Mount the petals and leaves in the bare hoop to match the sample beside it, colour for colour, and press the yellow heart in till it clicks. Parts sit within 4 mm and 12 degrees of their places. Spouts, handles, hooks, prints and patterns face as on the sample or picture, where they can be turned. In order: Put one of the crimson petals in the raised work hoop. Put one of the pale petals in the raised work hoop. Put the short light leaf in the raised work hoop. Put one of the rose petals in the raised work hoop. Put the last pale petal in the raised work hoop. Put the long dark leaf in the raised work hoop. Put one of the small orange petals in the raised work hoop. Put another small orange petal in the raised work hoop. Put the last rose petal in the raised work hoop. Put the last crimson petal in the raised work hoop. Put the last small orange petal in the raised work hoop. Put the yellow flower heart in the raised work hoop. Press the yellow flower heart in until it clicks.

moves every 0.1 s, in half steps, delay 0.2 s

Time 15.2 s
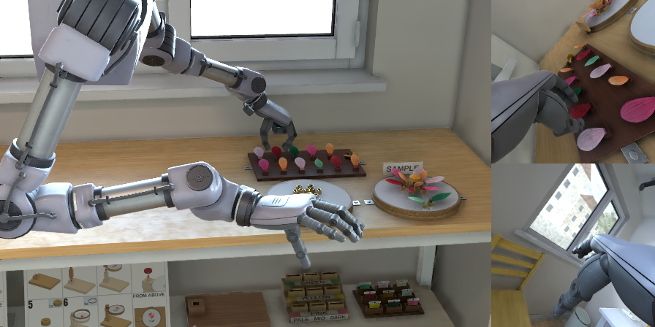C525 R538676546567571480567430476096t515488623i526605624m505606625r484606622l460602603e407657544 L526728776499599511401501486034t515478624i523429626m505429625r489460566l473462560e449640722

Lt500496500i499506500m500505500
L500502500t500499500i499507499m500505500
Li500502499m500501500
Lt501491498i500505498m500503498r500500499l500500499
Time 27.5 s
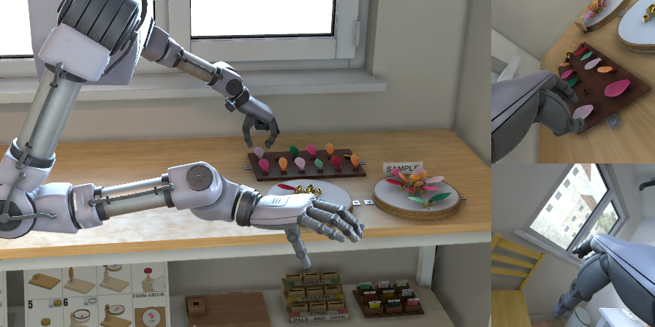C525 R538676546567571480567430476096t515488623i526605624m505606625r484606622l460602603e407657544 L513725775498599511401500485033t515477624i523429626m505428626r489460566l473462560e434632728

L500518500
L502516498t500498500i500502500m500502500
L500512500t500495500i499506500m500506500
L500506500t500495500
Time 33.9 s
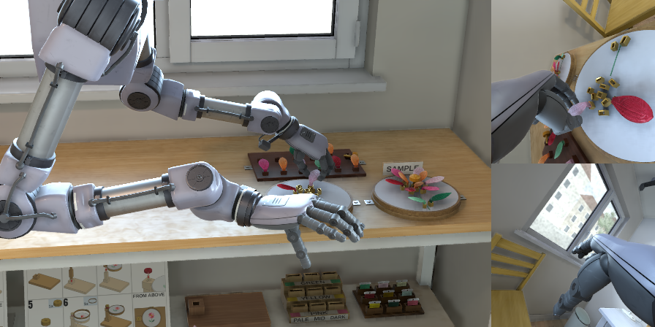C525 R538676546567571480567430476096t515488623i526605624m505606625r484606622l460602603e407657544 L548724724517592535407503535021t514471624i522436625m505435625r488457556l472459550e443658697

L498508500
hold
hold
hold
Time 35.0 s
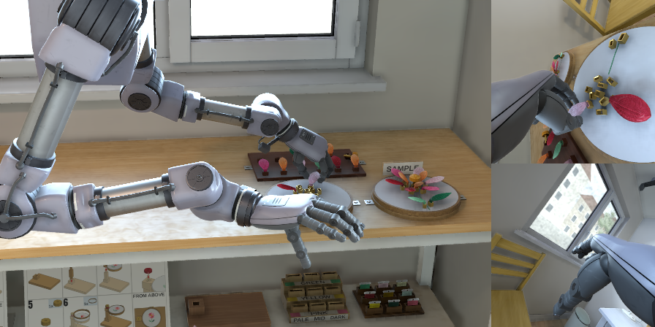C525 R538676546567571480567430476096t515488623i526605624m505606625r484606622l460602603e407657544 L548726724517592536407503536024t514473624i522435625m505434626r488457556l472459550e443659696

Li500499500
Lt500501500i500498500m500498500
Lm500498499
L500494498m500499499
L500486498r500502504l500502504
L500474500m500501500r500501505l500501504
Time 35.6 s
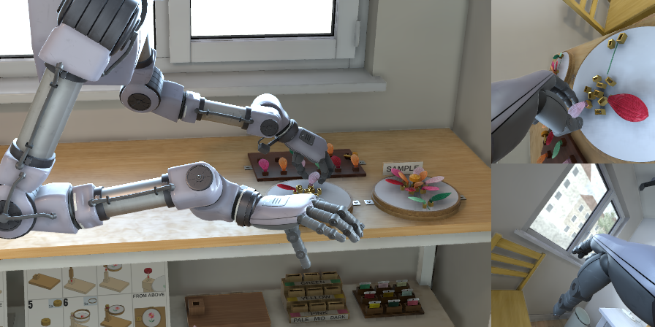C525 R538676546567571480567430476096t515488623i526605624m505606625r484606622l460602603e407657544 L547726724516592535407503535028t514475624i522432625m505431625r488457556l472459550e443659696

L502462500t501500500r500501505l500501504
L503454507498498502500r500501506l500501505
L505452517496494501500t501500501
L506458530493488503500r500501504l500501503
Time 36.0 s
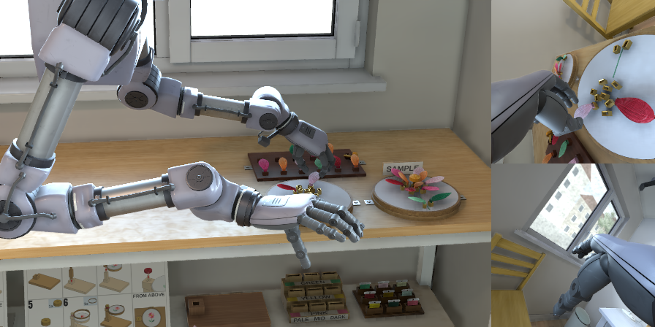C525 R538676546567571481567430476096t515488623i526605624m505606625r484606622l460602603e407657544 L548720723516592535407503535028t515475624i522432625m505432625r488459561l473461555e441658698

L507472536491484504500l500501502
L507484534491486504500
L505494525493490503500
L503498515496494501500
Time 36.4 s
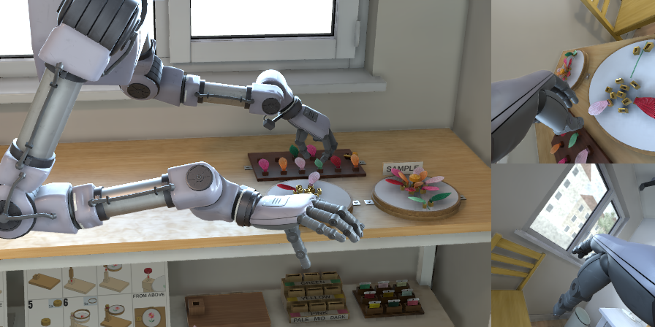C525 R538676546567571481567430476096t515488623i526605624m505606625r484606622l460602603e407657544 L549713729511594532404503527028t515475625i522432625m505432625r489460566l473463559e442654705

hold
hold
hold
B498504495
B493514482
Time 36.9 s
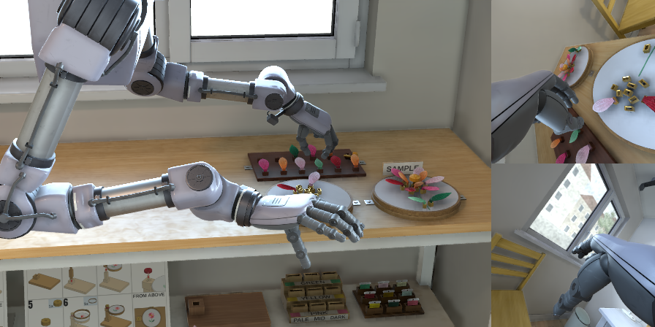C525 R538676546567571480567430476096t515488623i526605624m505606625r484606622l460602603e407657544 L549712732509595530403502523028t515475625i522432625m505432625r489460566l473463560e444653707

B487528464
B482542447
B479550437
B479550437
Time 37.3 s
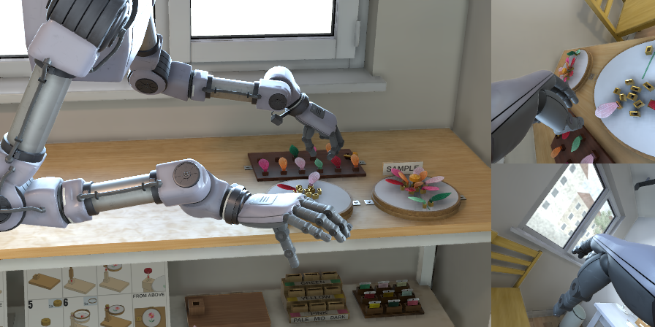C525 R530676546566571476566430472096t515488623i526605624m505606625r484606622l460602603e402657551 L554713731511595529405502530028t515475625i522432625m505432625r489460566l473463560e446653711

B481543444
B486532458
B492518476
hold
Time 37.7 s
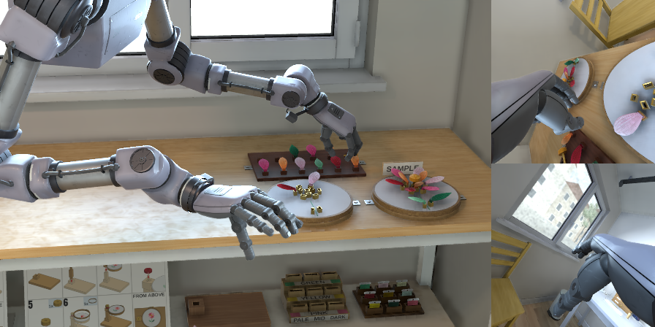C525 R511676551561571465560430461096t515488623i526605624m505606625r484606622l460602603e385657577 L566712729516595527411502546028t515475625i522432625m505432625r489460566l473463560e457653728

hold
hold
hold
hold
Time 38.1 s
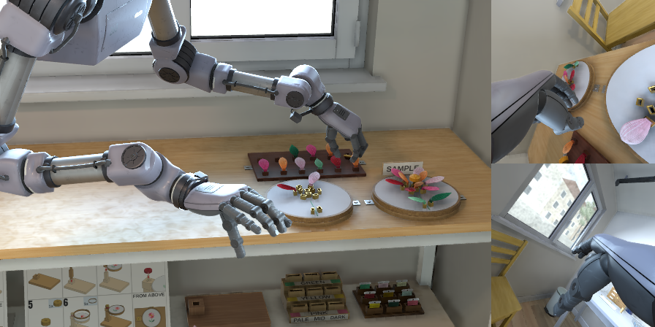C525 R509676552560571464559430460096t515488623i526605624m505606625r484606622l460602603e382657584 L568712728517595526412502548028t515475625i522432625m505432625r489460566l473463560e460653731

hold
L496500511498492502500
L488502528493482503500
L478502551489470506500
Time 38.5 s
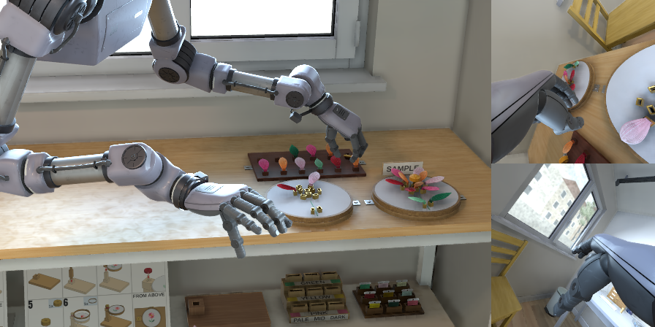C525 R509676552560571464559430460096t515488623i526605624m505606625r484606622l460602603e382657584 L568712728517595526412502547028t515475625i522432625m505432625r489460566l473463560e460653731

L470504567486460507500
L466504581482452507500
L463508584480448506500
L464514580481450504500
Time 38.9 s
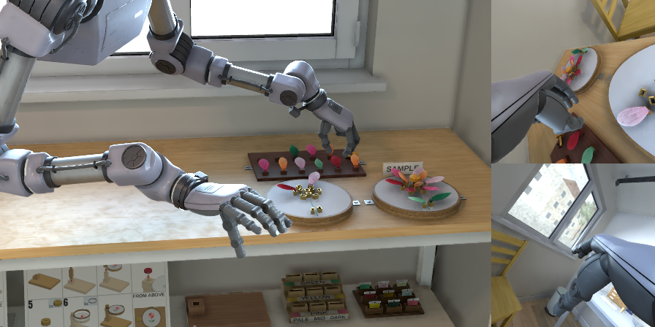C525 R509676552560571464559430460096t515488623i526605624m505606625r484606622l460602603e382657584 L563713739507598521403502526028t515475625i522432625m505432625r489460566l473463560e457649737

L467524571483456503500
L475534552488468500500
L483540533492478500500
L491538515496488499500
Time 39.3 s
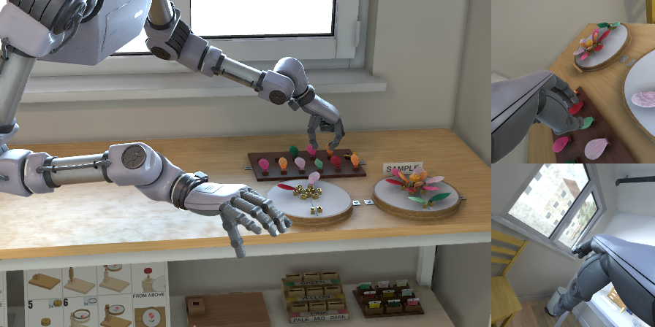C525 R509676552560571464559430460096t515488623i526605624m505606625r484606622l460602603e382657584 L555717754499600509400500493028t515475625i522432625m505432625r489460566l473463560e454642745

L497532504
L500520500
L502512500
L500504500
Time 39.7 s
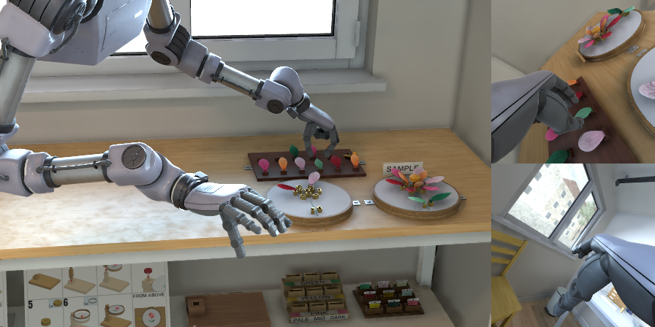C525 R509676552560571464559430460096t515488623i526605624m505606625r484606622l460602603e382657584 L554724757499600506401500485028t515475625i522432625m505432625r489460566l473463560e454645743

hold
hold
hold
hold
L500504500
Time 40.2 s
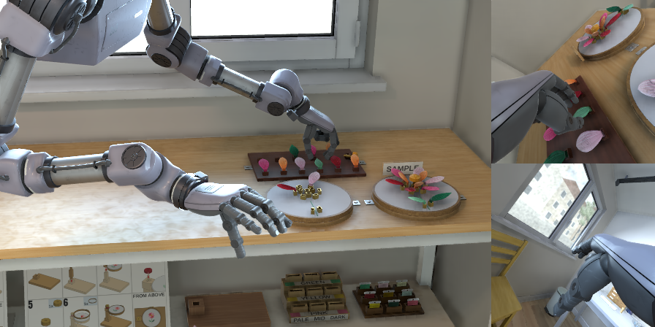C525 R509676552560571464559430460096t515488623i526605624m505606625r484606622l460602603e382657584 L554725757499600506401500486028t515475625i522432625m505432625r489460566l473463560e455646741

L500508500
L500514498
L500518498
L500518498
L500516500t500497500i500502500m500501500
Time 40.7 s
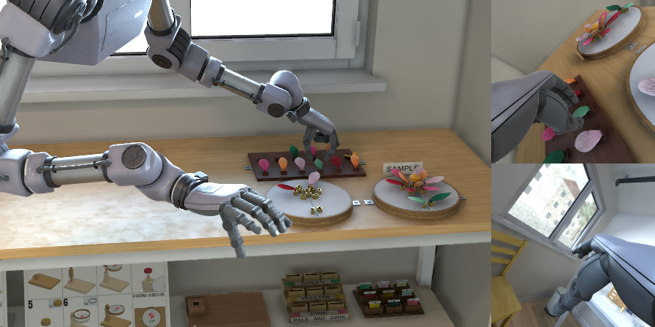C525 R509676552560571464559430460096t515488623i526605624m505606625r484606622l460602603e382657584 L554726757499600506401500486028t515475625i522432625m505432625r489460566l473463560e455647740

L500512500t500494500i500505500m500505500
Lt500494500
L500502500t500494500i499505500m500505500
Lt500497500i499506500m500505500
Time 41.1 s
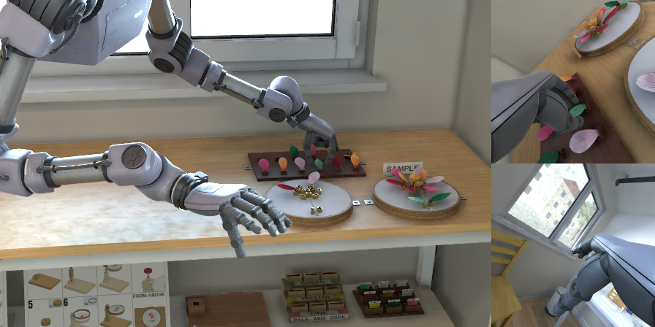C525 R509676552560571464559430460096t515488623i526605624m505606625r484606622l460602603e382657584 L554730757499600506401500486023t515472625i522434625m505433625r489460566l473463560e456649738

Lt500500499i500500499m500502500
Lt501490497i500504498m500502498r500500499l500500499
Lt502482494i499507497m500505497r500500497l500500498
Lt502477492i499511497m500508496l500500497
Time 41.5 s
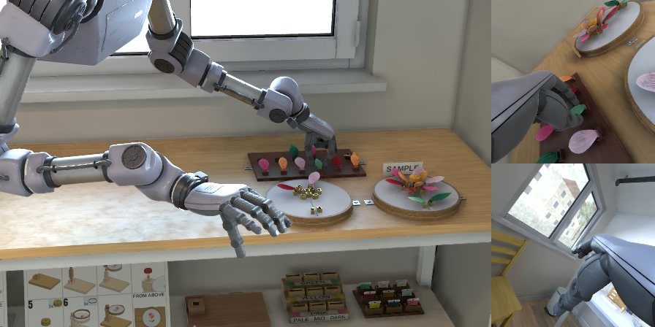C525 R509676552560571464559430460096t515488623i526605624m505606625r484606622l460602603e382657584 L554730757499600506401500486018t515471625i522437626m505438626r489460566l473463560e457649738

Lt502479493r500500497
Lt502481494m500509497r500500497l500500498
Ll500500498
L500490500r500500497l500500498
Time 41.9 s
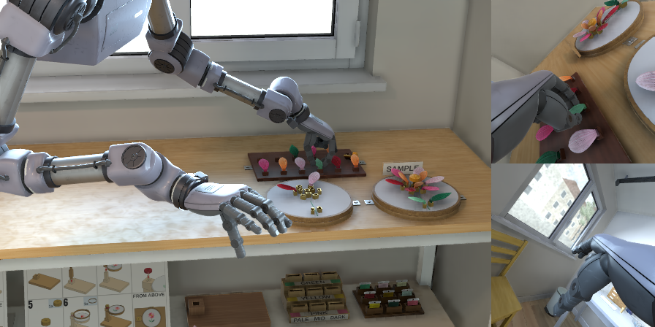C525 R509676552560571464559430460096t515488623i526605624m505606625r484606622l460602603e382657584 L554730757499600506401500486015t515467624i522437625m505438625r489460563l473463557e457649738

L500476500
L500458498t503480493r500499497l500499498
L498446491500496500500
L494442470502484500500
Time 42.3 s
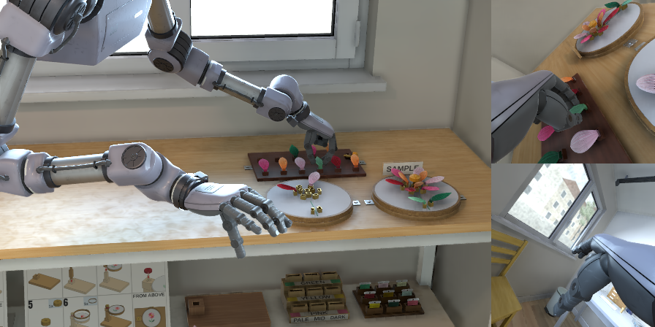C525 R509676552560571464559430460096t515488623i526605624m505606625r484606622l460602603e382657584 L554728757499600506401500486015t515468624i522437625m505438625r489460559l473463555e456648739

L491448445502472502500r500499499l500499498
L486462416504456503500
L483478401504446501500
L481492392506442501500r500499499l500499499
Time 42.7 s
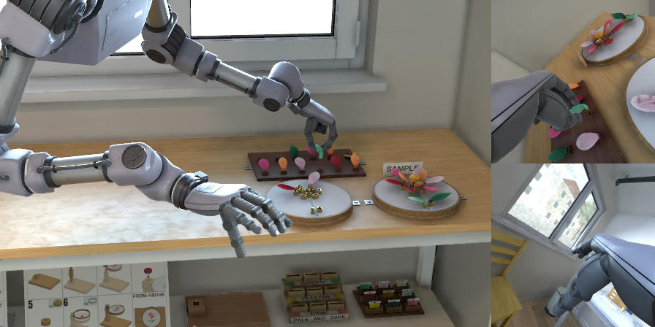C525 R509676552560571464559430459096t515488623i526605624m505606625r484606622l460602603e382657584 L552717751498600507403500476015t515467624i522437625m505438625r488459557l473462553e451645743

L481498392505442503500
L483500389505440505500
L484502387505440505500
L483502389503442507500
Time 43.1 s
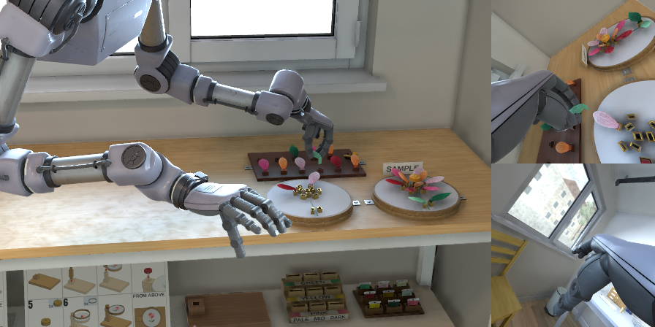C525 R509676552560571464559430460096t515488623i526605624m505606625r484606622l460602603e382657584 L548713731494599509420501441015t515467624i522437625m505438625r488457556l472460551e450659721

L481502388503440507500
L483502391503442507500
L483502393503444507500
L484506405501450506500
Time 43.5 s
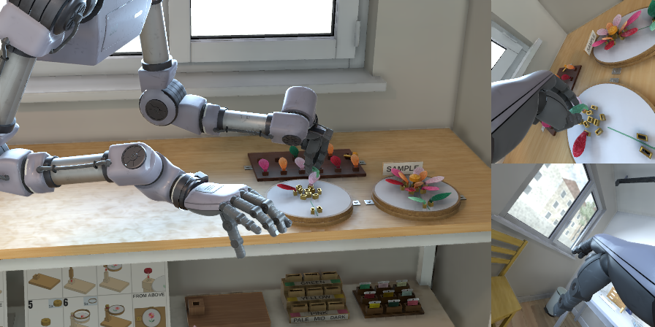C525 R509676552560571463559430460096t515488623i526605624m505606625r484606622l460602603e382657584 L544713709488599508452501413015t515467624i522437625m505438625r488457556l472460551e456666691

L487510422501458506500
L492520447501472506500
L496530471499484504500
L498534489
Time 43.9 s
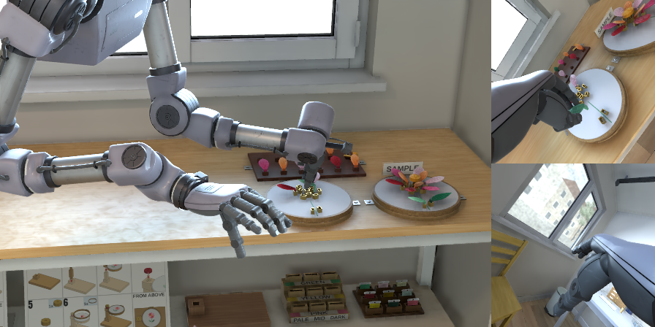C525 R509676552560571464559430460096t515488623i526605624m505606625r484606622l460602603e382657584 L541714689482598504485501401015t515467624i522437625m505438625r488457556l472460551e464664672

L498530498
L500520500
L500512502
hold
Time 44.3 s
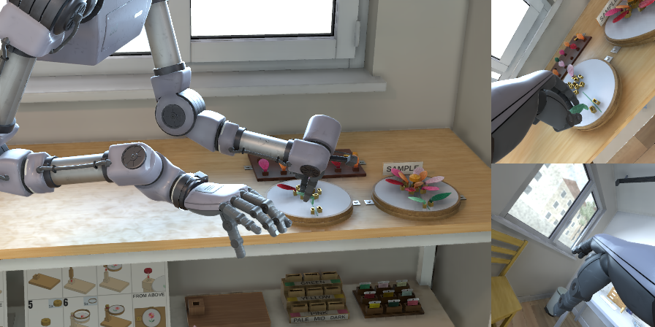C525 R509676552560571464559430460096t515488623i526605624m505606625r484606622l460602603e382657584 L540720685481598502493501400015t515467624i522437625m505438625r488457556l472460551e467663669

L500502500
hold
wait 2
L500502498502502500500
L500504498502504502500
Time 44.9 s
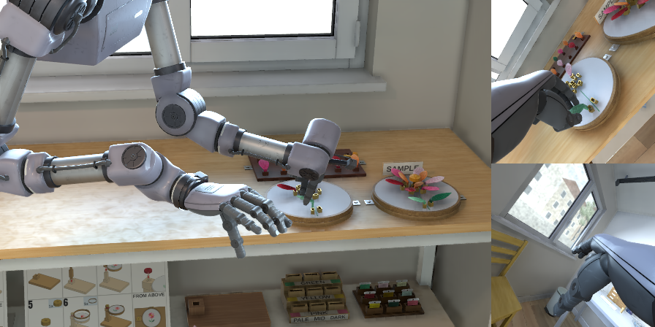C525 R509676552560571464559430460096t515488623i526605624m505606625r484606622l460602603e382657584 L540722686481598502492501400015t515467624i522437625m505438625r488457556l472460551e467663669

L500506498
L502506500
L500506500
L500504500
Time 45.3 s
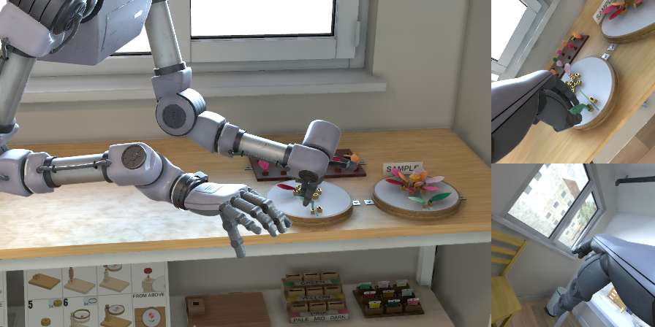C525 R509676552560571464559430460096t515488623i526605624m505606625r484606622l460602603e382657584 L540723685480598503491501400015t515467624i522437625m505438625r488457556l472460551e467663669

L500504500
L500504500502500500500
L500504500501500504500
L502504498500500510500
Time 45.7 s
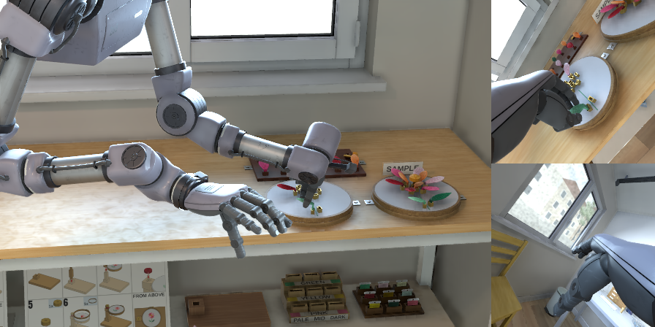C525 R509676552560571464559430460096t515488623i526605624m505606625r484606622l460602603e382657584 L540724685480598503490501400015t515467624i522437625m505438625r488457556l472460551e468663669

L504502501500500512500t503481494i499512496m500509496
L502502500500500510500
hold
hold
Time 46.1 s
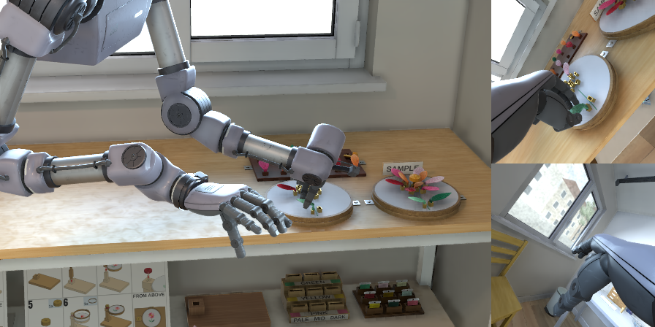C525 R509676552560571464559430460096t515488623i526605624m505606625r484606622l460602603e382657584 L541724685475597504490501400015t515467624i522437625m505438625r488457556l472460551e471662669

hold
hold
hold
hold
L500504500502500502500t503478492i499513496m500510495
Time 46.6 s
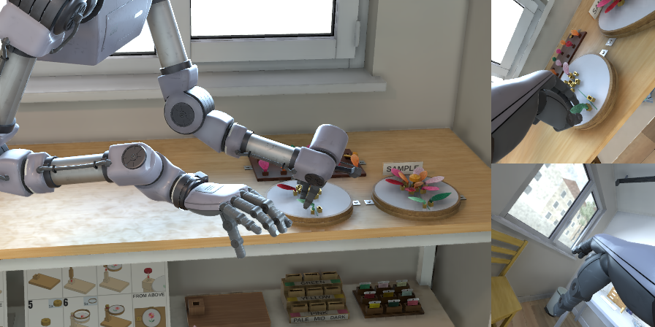C525 R509676552560571464559430460096t515488623i526605624m505606625r484606622l460602603e382657584 L540724685472596504490501400015t515468624i522437625m505438625r488457556l472460551e472662669

L502506500501500506500t503475490i499514495m500511494
L502506498501500506500t503474490i499515495
L502506500501500506500m500511495
L500508500
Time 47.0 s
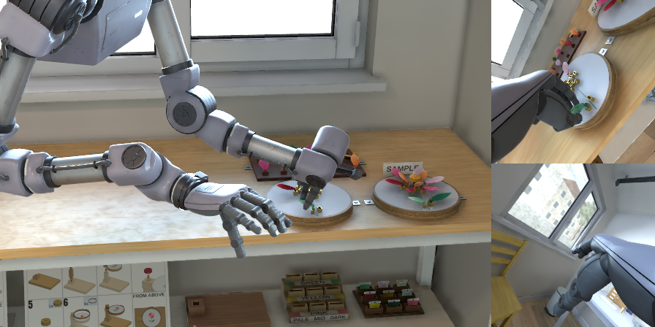C525 R509676552560571464559430460096t515488623i526605624m505606625r484606622l460602603e382657584 L541725685470595504490501400014t515468624i522438625m505439624r488457556l472460551e473662669

L500508500
L500508500
L500508500
hold
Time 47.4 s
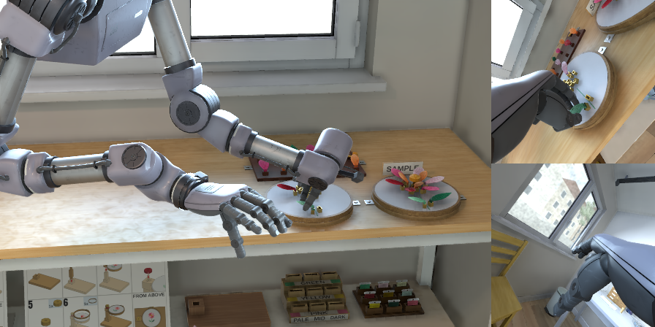C525 R509676552560571464559430460096t515488623i526605624m505606625r484606622l460602603e382657584 L541726685468595505490502400014t515467624i522438625m505438625r488457556l472460551e475661669

hold
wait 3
L500500500
hold
hold
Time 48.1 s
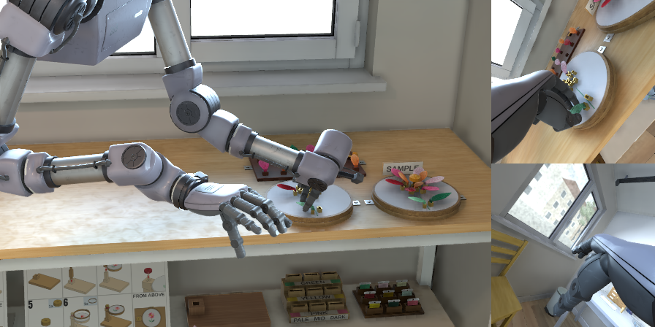C525 R509676552560571464559430460096t515488623i526605624m505606625r484606622l460602603e382657584 L541726685468595505490502400014t514467624i522438625m505438625r488457556l472460551e475661669

hold
L500500500
Lt505474490
hold
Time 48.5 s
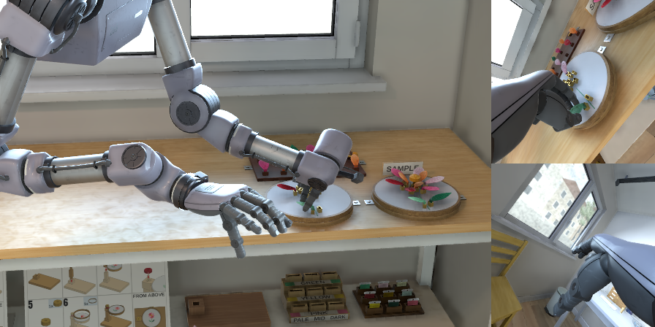C525 R509676552560571464559430460096t515488623i526605624m505606625r484606622l460602603e382657584 L541726685468595505490502400014t514467624i522438625m505438625r488457556l472460551e475661669

hold
Lt503482494i499510497m500508497
L500504500t501495499i500503499m500502499
Lt500501500i500499500m500499500
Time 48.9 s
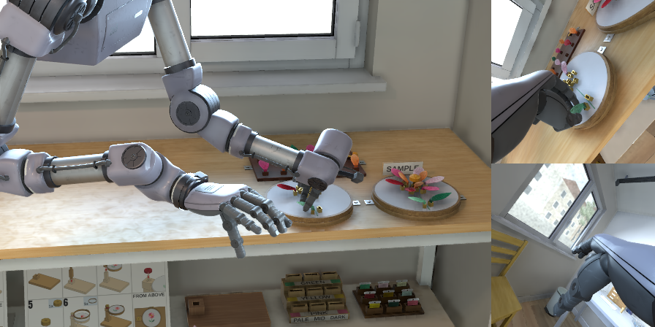C525 R509676552560571464559430460096t515488623i526605624m505606625r484606622l460602603e382657584 L541726685468595505490502400014t515468624i522438625m505438625r488457556l472460551e475661669

hold
L502502498i500499500m500499500
Lt500501500i500499500
Li500498500m500499500
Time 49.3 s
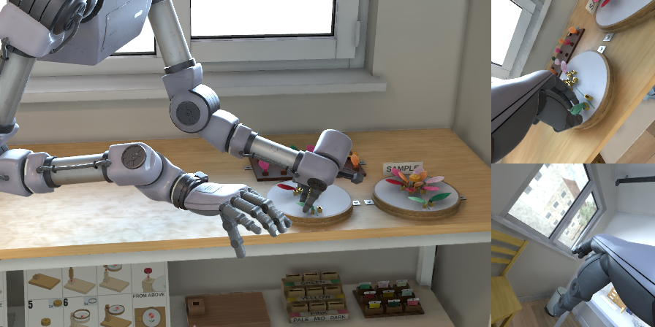C525 R509676552560571464559430460096t515488623i526605624m505606625r484606622l460602603e382657584 L540726685468595505490502400018t515470625i522436625m505436625r488457556l472460551e475661669

Lt500501500i500499500
Lm500499499
hold
L500496500
L500488500t500501500r500501502l500501502
L500478502m500501501r500501505l500501504
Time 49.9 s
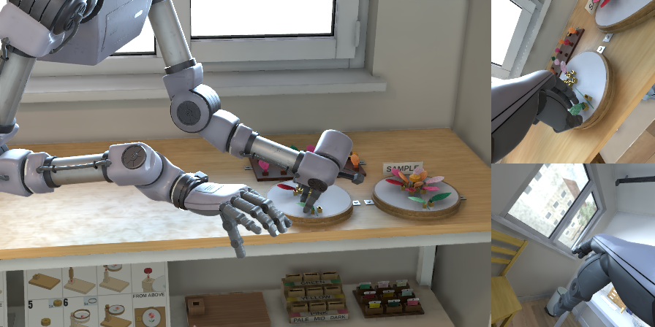C525 R509676552560571464559430460096t515488623i526605624m505606625r484606622l460602603e382657584 L541727685468595505490502400021t515471625i522434626m505435625r488457556l472460551e475661669

L499464504500502500500r500503506l500502506
L500454510500504500500t500502500i500498500m500498501r500502506l500501505
L502454531498514498500t500505500i500495500m500495500r500501505l500501504
L505462556499524496500m500495500
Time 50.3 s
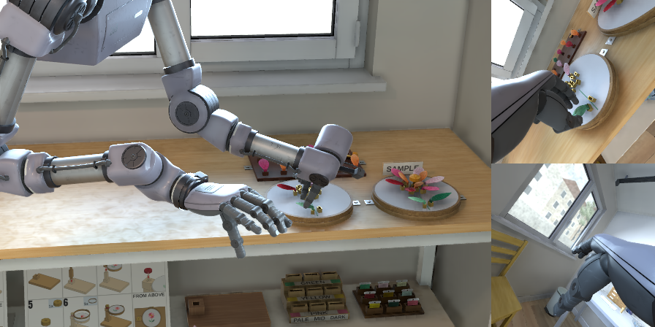C525 R509676552560571464559430460096t515488623i526605624m505606625r484606622l460602603e382657584 L541722686468595505490502401022t515471625i522434626m505435625r489459560l473462555e474661669

L506478583499532496500l500500502
L509490596499538494500r500500501
L510496604497542493500
L508500606497544493500
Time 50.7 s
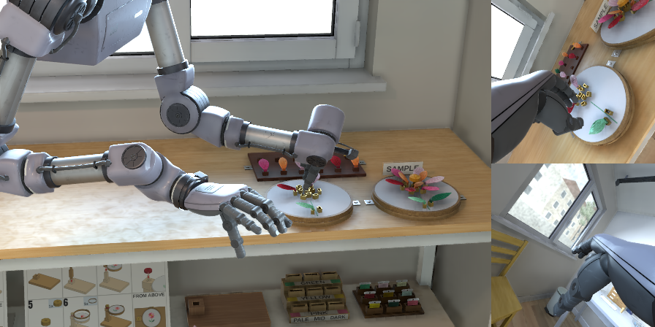C525 R509676552560571464559430460096t515488623i526605624m505606625r484606622l460602603e382657584 L542715696471595508476501403031t514476625i523430626m505430625r489460565l473462559e468664676

L508500604497542493500
L510500604497542493500
L509498606495542495500
L508498606495544495500
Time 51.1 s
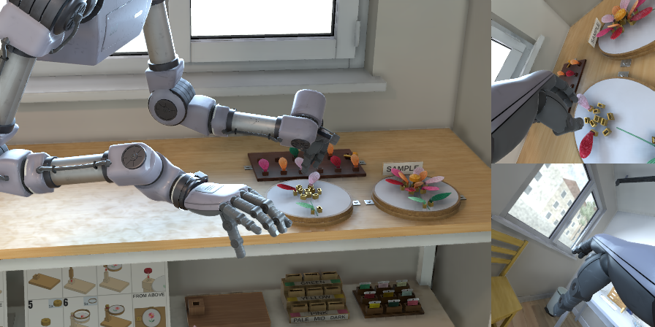C525 R509676552560571464559430460096t515488623i526605624m505606625r484606622l460602603e382657583 L544714717479597514448501415031t514476625i523429626m505430625r489460566l473462560e460665696

L508498606495544495500
L508500606495542495500
L509500610493542495500
L509500608493542495500
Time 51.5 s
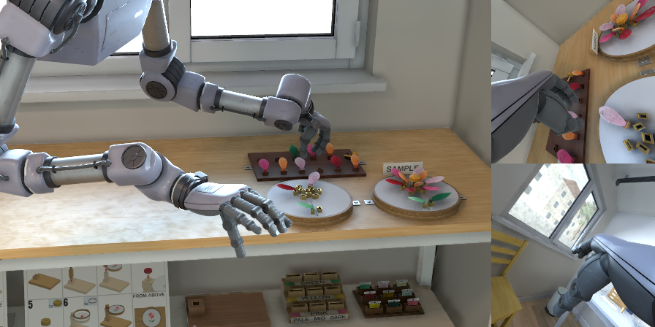C525 R509676552560571464559430459096t515488623i526605624m505606625r484606622l460602603e382657583 L546714739486598516424500435032t514476625i523429626m505430625r489460566l473462560e453658722

L509500608493542496500
L510502604495542497500
L509508596495538497500
L508518583494532499500
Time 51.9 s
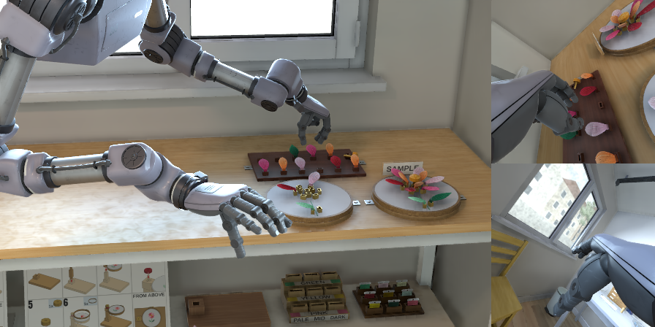C525 R509676552560571464559430460096t515488623i526605624m505606625r484606622l460602603e382657583 L548714761493599514408500461032t514476625i523429626m505430625r489460566l473462560e451642746

L506528560496522497500
L505534536498514498500
L499536514
L499530504500502500500
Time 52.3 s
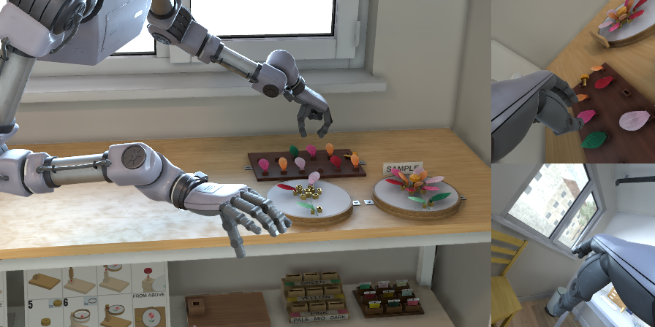C525 R509676552560571464559430460096t515488623i526605624m505606625r484606622l460602603e382657584 L551717778498599512402500483032t514476625i523429626m505430625r489460566l473462560e455635752

L500520500
L500512500
hold
hold
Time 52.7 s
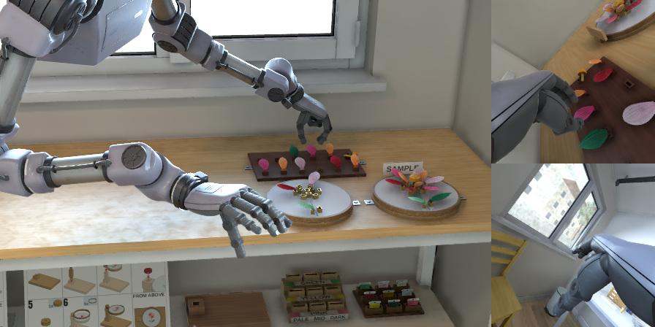C525 R509676552560571464559430460096t515488623i526605624m505606625r484606622l460602603e382657584 L551724779499599511401500486032t514476625i523429626m505430625r489460566l473462560e458639748

hold
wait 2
L500504500
L500508500
L498514498
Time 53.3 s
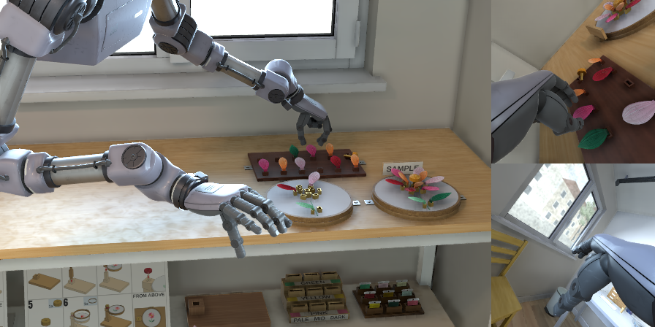C525 R509676552560571464559430460096t515488623i526605624m505606625r484606622l460602603e382657584 L551724780499599512401500485032t514476625i523429626m505430625r489460566l473462560e458639748

L498516498
L498518500
L500516500500502500500t501497500i500502500m500502500
L500512500t501494500i499506500m500505500
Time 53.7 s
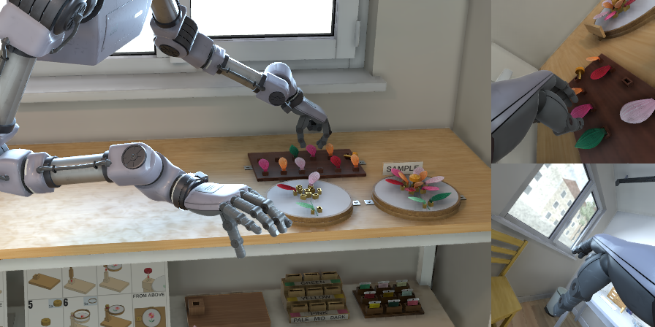C525 R509676552560571464559430460096t515488623i526605624m505606625r484606622l460602603e382657584 L550727779498599511401500485032t514476625i523429626m505430625r489460566l473462560e459641746

L502508500t500494500m500505500
L500504502t500495500i499506500m500505500
Lt500496499i500503499m500502499
Lt501486496i500506498m500505498r500499498l500500498
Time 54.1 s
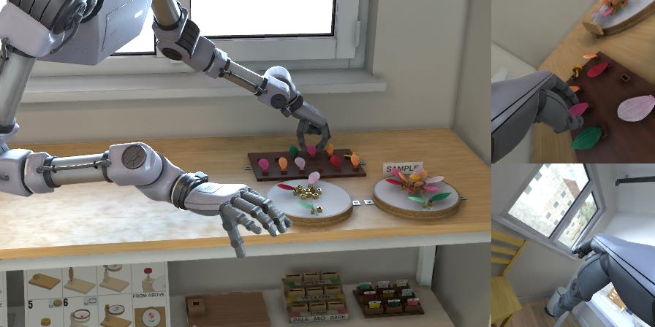C525 R509676552560571464559430460096t515488623i526605624m505606625r484606622l460602603e382657584 L550729779499599511401500486024t515473625i522434626m505433626r489460566l473462560e461642744

Lt502478493i499509497m500509496r500500497
Lt502476492i499511497m500511496r500500497l500500497
Li499512496m500512495r500500497
Lr500500497l500500498
